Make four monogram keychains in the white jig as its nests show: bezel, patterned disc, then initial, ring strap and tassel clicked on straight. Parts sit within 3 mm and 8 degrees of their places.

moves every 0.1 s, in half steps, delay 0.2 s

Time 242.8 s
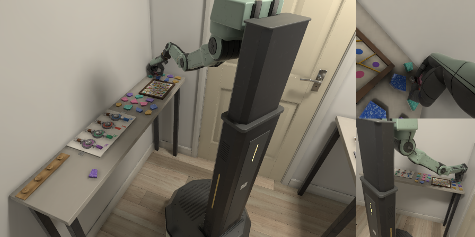C537 R464692648503599517404499527010t522536628i524577631m508553589r487549579e521625555

hold
hold
Rt500503500i500497500
Rt500504500i500495500
hold
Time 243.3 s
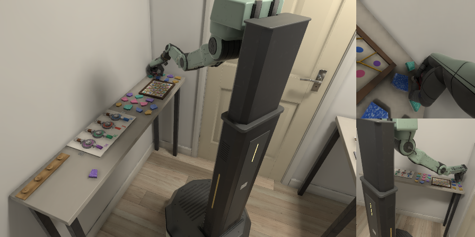C537 R464693648503598517404498527010t522536628i524577631m508553589r487549579e521624555

Ri501495500
Ri501495500
Rt500501500i501495500
Rt500503500i500495500
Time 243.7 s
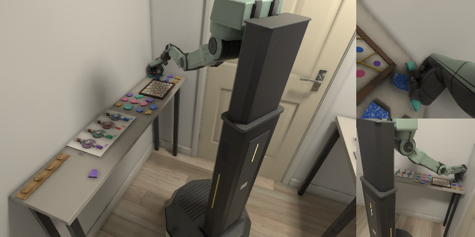C537 R464693648503598517404498527003t522540628i524571631m508553589r487549579e521624555

Rt500499500i500495500
Ri500495500
Rt500502499i500499498
Rt501505498i501499498m500500497r500500498
